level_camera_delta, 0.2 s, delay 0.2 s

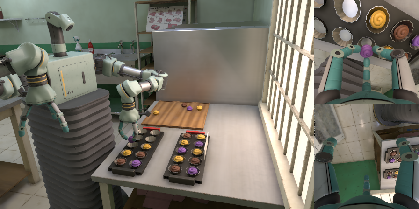R -399 345 756, 0 100 0, 81 0 59, 142, tips 0 -82 147, 71 41 147, -71 41 147. L -153 551 1032, 0 100 0, 57 0 -82, 32, tips 0 24 146, 21 -12 146, -21 -12 146. Base. Camera 623, -2 35 94, 100 5 0

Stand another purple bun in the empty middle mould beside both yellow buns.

R500500500500500500500 L501510500500500500485t500498499i498501499m502501499 B500500500
